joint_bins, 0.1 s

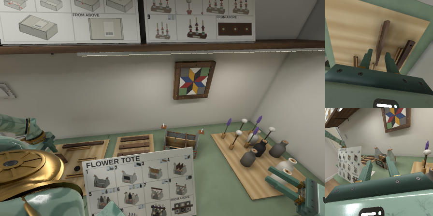R joints 87 49 -126 85 20 64 19, 495 -145 1046, 22 98 0, 98 -22 -2, 40. L joints 61 102 -121 59 -53 53 -129, 78 761 899, 1 -1 -100, 73 68 0, 37. Torso joints 403. Base. Head 35 34. Camera 117 51 1459, 68 48 -56, 57 -82 0

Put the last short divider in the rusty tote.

128 128 128 128 128 128 128 93 130 125 122 125 134 126 125 86 128 128 128 128 128 128
